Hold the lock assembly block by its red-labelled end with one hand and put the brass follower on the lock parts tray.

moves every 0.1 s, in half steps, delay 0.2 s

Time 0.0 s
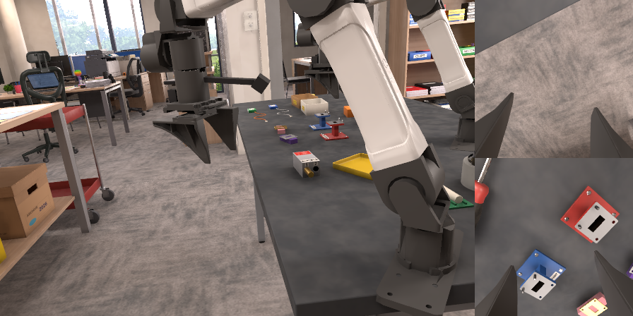C518 R575546518500600498441499419075 L488548400501600501441501419075

hold
R489500487498504500500 L507498509504506502500
R470500470492512499500 L520496522511514507494
R446502442488522501500 L537496537519526512500
R419504413484534501500 L558496553525536518495
R393510383478544500500 L573492566532546523500
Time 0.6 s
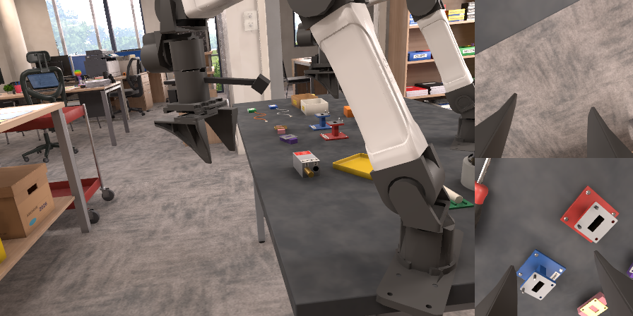C518 R574546518500600498440499420075 L489548400501600501440501420069

R381516358474552498500 L582492575540552527496
R376518342472560496500 L586498573544556528500
R379518332471566492500 L589504569546558528495
R384518324471570488500 L589510565546558528500
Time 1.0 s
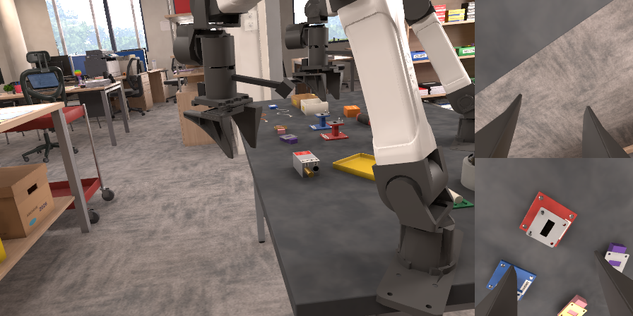C518 R562547505498600492431493428075 L500548406495599511427504432060

R390516319469572483500 L589514563548558528495
R398518315470572480500 L592520558548560528500
R407520314470572476500 L594524552550560526497
R412522320472570476500 L591528545548558524500
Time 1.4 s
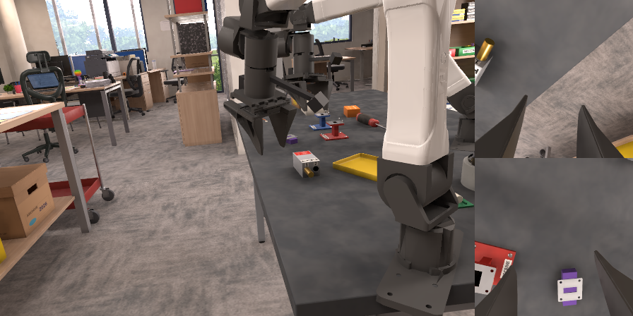C518 R547549484498598482416489447075 L514551412491595528412506453050

R417526333474566478500 L585528541546554522500
R425526356478558480500 L571524536543546519500
R437524381481550482500 L556518531537538517500
R451518414485540487500 L538510527531530513500
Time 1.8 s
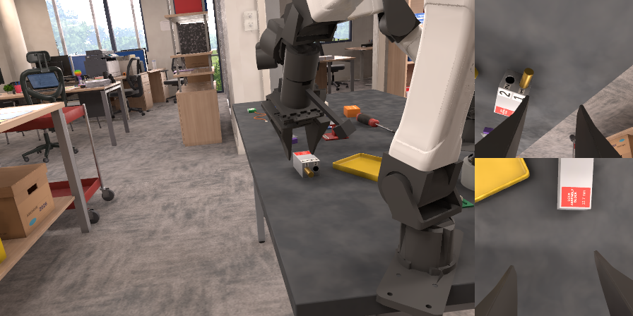C518 R537551461501596472405492470075 L527556415492589546403504477047

R464512445 L522500524523520510497
R474508468 L510496521518512505497
hold
L505496512510506503500
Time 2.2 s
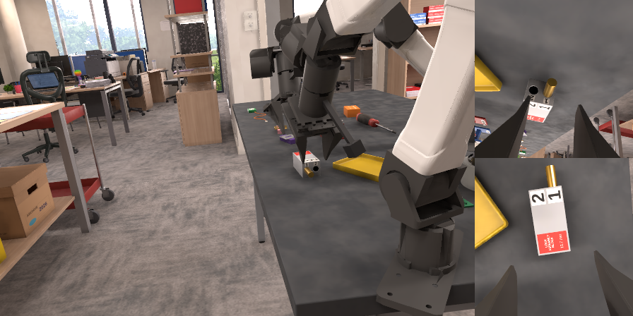C518 R532554449502594467401497485075 L533558416494583556401501489044

L506498506
hold
hold
R494514496492500503497 L505518512502508500500
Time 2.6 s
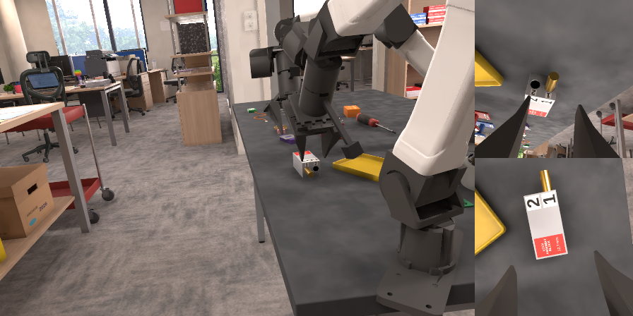C518 R531553449502594466401498489075 L533557418494581558400500490044

R500522496488498505493 L506536523500512500497
R504546494482498505500 L505554535498514500500
R511572487480498500497 L507570543496514500497
R511584483480498498500 L505574543
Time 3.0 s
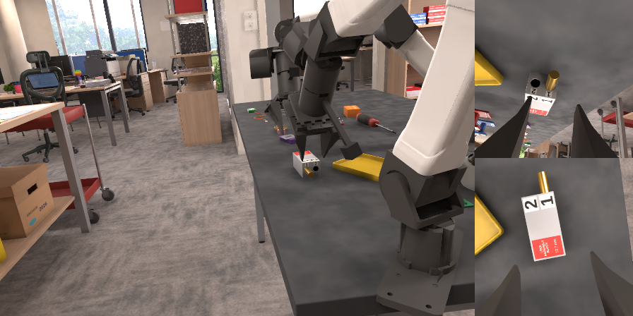C518 R530554449501594465401497489068 L533558419494581559400499491041

R506584478482498501500 L503564540
R498572476486500503500 L499550536504504502500
R494562475 L496538530506500502500
R494550479
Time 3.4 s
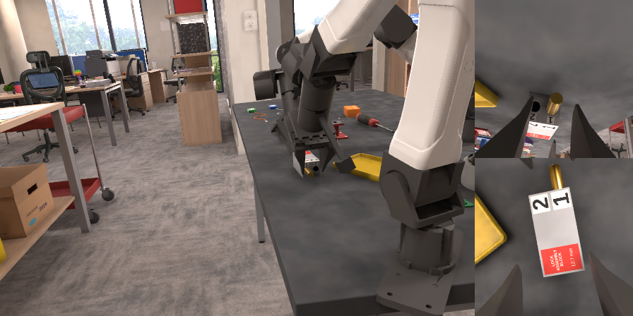C518 R534565447505591459401501489065 L533567423497583556400500495039

hold
hold
R499520488496500498460
R503518488496500496460
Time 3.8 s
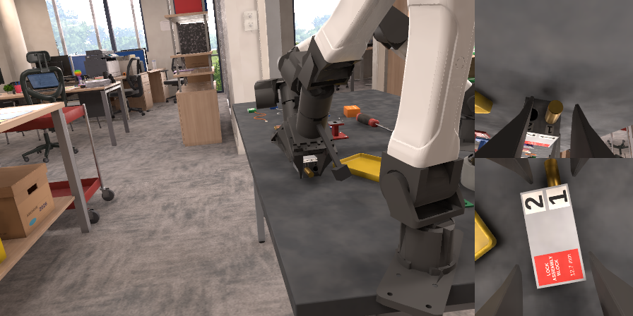C518 R533570445503590457401498488065 L533570426497582558400499495039

R505518488496500494460
R507520491496500494490
R507520491496500494490
R507520491496500494490
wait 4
R507536513508500495500 L507506487496498500489
R507554535523500494500 L510500479496498500479
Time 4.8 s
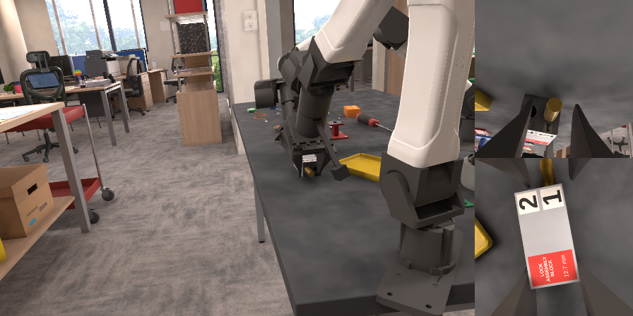C518 R533570445502590457401497489040 L532570427496581559400499495039

R514578555533500491500 L510498477
R518598572543500487500
R520602570543498485500 L508498481496498500500
hold
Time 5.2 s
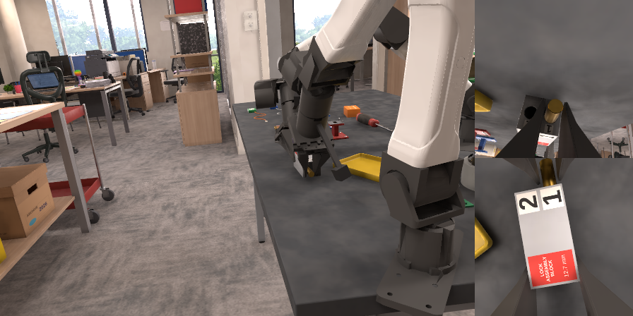C518 R533570446502590457401497489040 L533570426496581558400499495018

R521600568
L507506487494498500482
hold
hold
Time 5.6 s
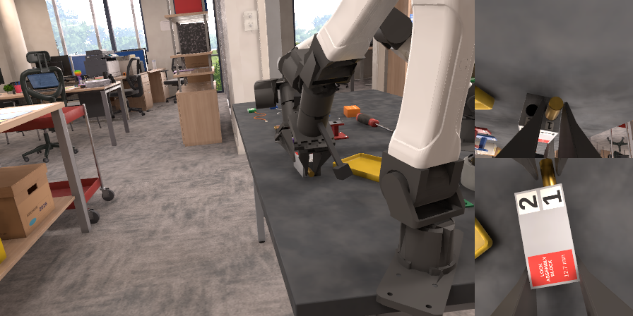C518 R533570446502591458401497489040 L533569426496581559400499495018

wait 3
L511514461488500495500
L517522435483502493500
L519524419
L521524407
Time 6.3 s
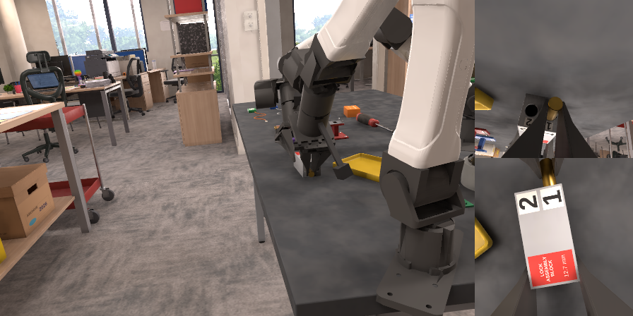C518 R533570446502591458401497489040 L533569425495581558400498495012

L521518409486504495500
L521512417492504495500
L518500427496504496500
L515488439502504498500
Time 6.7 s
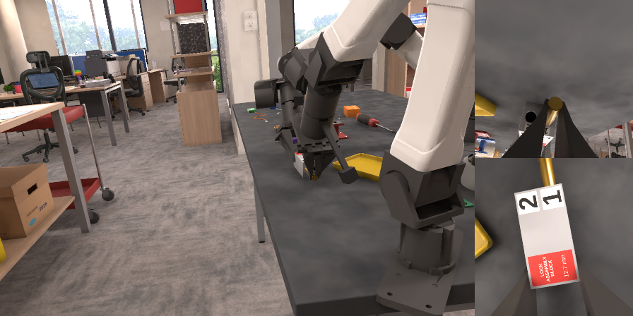C518 R533570446502591458401497489040 L533569418495582557400498494012

L509460459506506498500
L506434478510504501500
L509422489510502503500
L515422493506500502500
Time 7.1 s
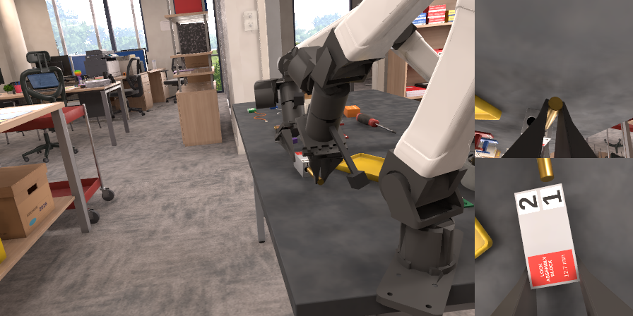C518 R533570446502591458401497489040 L534567411495581558400498494012

L514432501
hold
hold
hold
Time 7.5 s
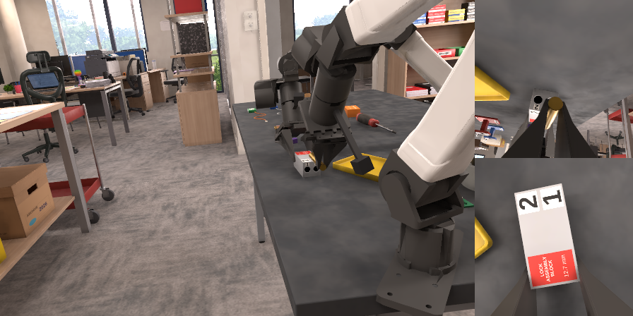C518 R533570446502591458401498489040 L536559410495579561400497495012

R515582557535498489500 L521482512500496500500
R510562547529500492500 L543478534502494500500
R505544533521500494500 L577472560508492501500
R502526520512500497500 L606470583512486501500
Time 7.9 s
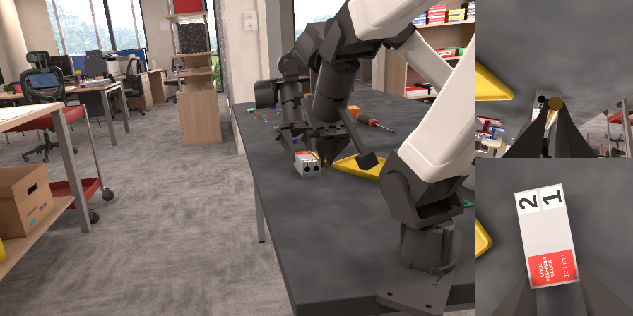C518 R533570446502591458401498489040 L537558409495581559400498495012

R499512510506500498500 L621480594512480499500
R498502504502500500500 L627490598512474499500
R498500504 L621500596512468497500
R498500504 L609514587512466497500
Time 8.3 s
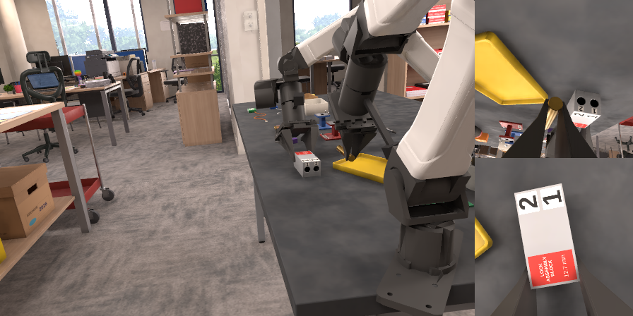C518 R532570446502590457401497489040 L553558415498582558400498499012

L581534563508468497500
L553552538506470498500
L528554524
L513546519
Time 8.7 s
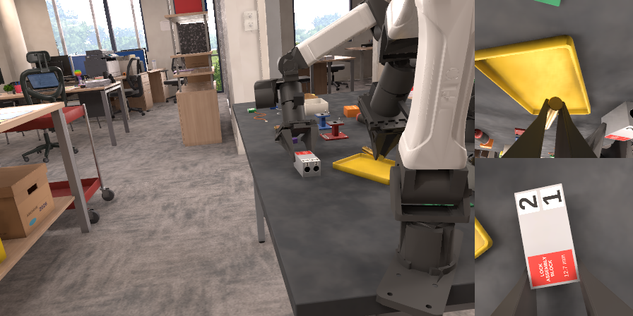C518 R533570446502590457401497489040 L569563423494583556400498492012

L503542512506486500500
L500538504504492500500
L501534490496496500500
L502532478490500499500
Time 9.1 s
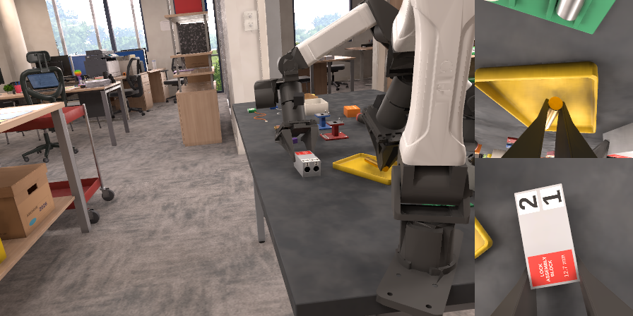C518 R533570446502590457401497489040 L571569424490583555401498485012

L500530472488500499500
hold
L500528472486500501500
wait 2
L498528472486500501510
L498528472486500501506
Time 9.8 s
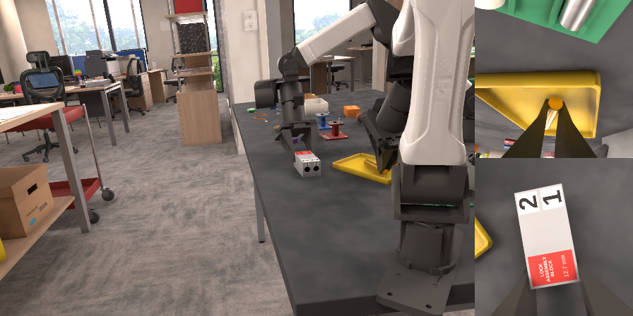C518 R533570446502590457401497489040 L571570424490583555401499484012

hold
hold
L500520474488502501503
L503488484496500500500
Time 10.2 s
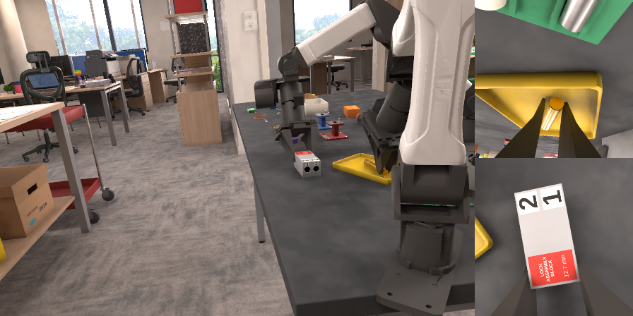C518 R533570446502590457401497489040 L571570424490583555401499484018

R498502506504500500528 L508452495502500498505
L511420491504500498500
R496496506502500502500 L511394487506500498504
R493470507500500506500 L513378487
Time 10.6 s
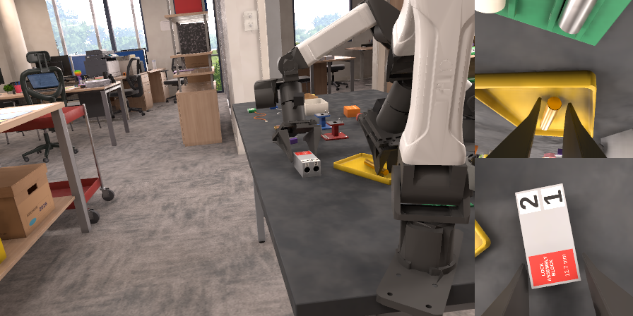C518 R533570446502590457401497489065 L571570423490583554401499484025

R491440509497500510500 L508384477
R491412513495500514500 L501410462
R490384519495500518500 L496436456
R490366525494500522500 L493460459
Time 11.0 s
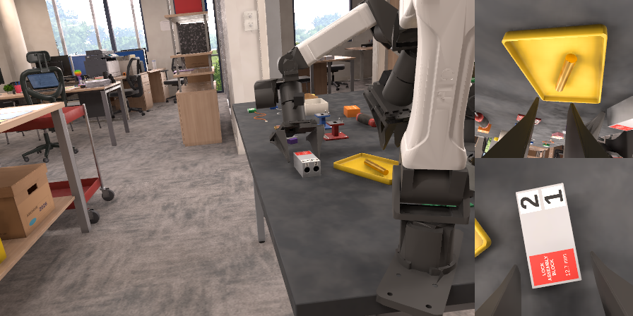C518 R533570446503590457401498489068 L574555424493580560401503485029

R492360527494500522500
R496374524494498520500 L493482481496496504500
R503398518495498514500
R507428513
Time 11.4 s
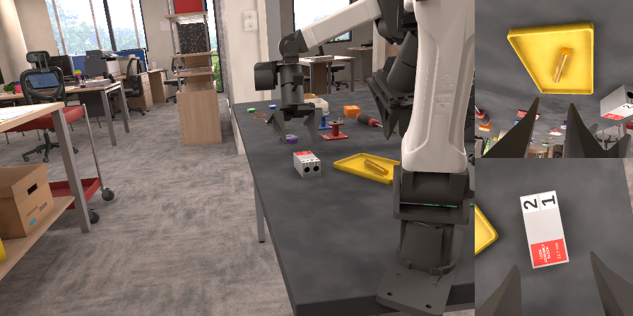C518 R531557449496590456401491490068 L573550419492582557401501485029

R509450507
L502482504
hold
hold
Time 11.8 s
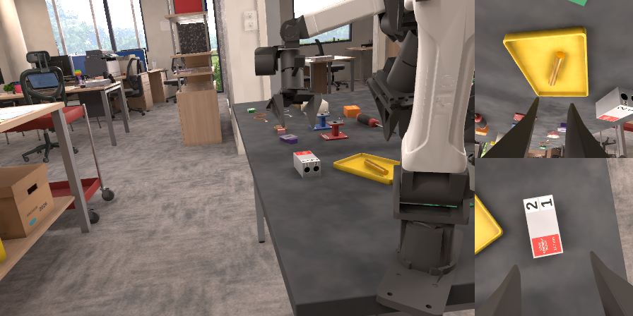C518 R531550451494590456401489490068 L573550417491583556401500484029

hold
hold
hold
hold
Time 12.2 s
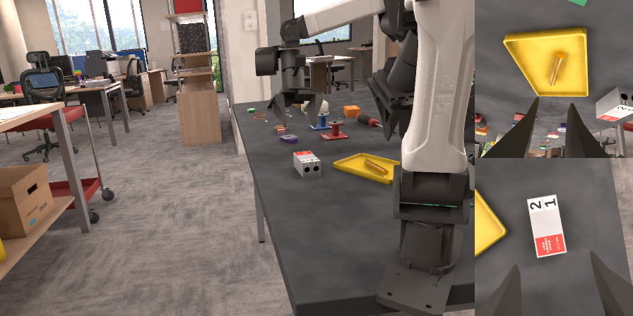C518 R532550451496590456401490490068 L573550417491583556401500484029

hold
hold
hold
hold
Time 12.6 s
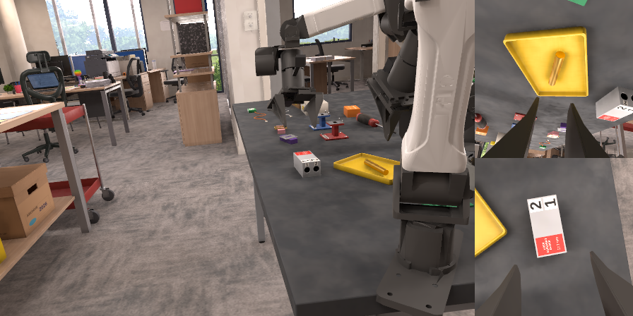C518 R532550451496590456401490489068 L573550417491583556401500484029

hold
hold
hold
hold
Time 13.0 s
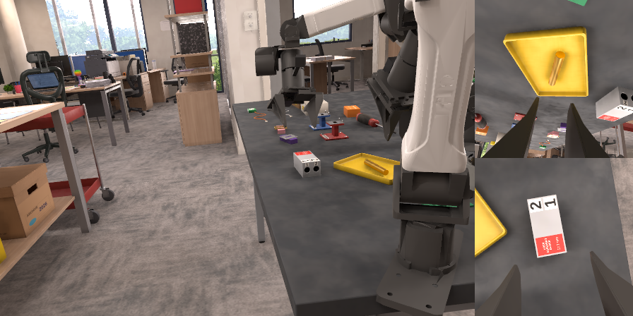C518 R532550451496590456401490489068 L573550417491583556401500484029

done
